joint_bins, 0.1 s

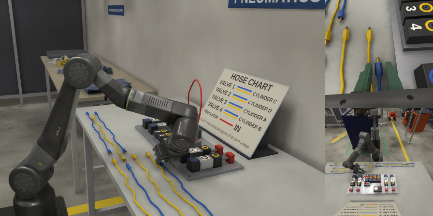R joints 28 35 70 38 99 58, 502 -139 22, -2 70 -72, 100 3 0, 24. Torso joints 282. Base. Camera 69 -1106 551, 39 87 -30, 92 -40 2

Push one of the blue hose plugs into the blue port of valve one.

128 128 128 128 128 128 0 128 128 128 128
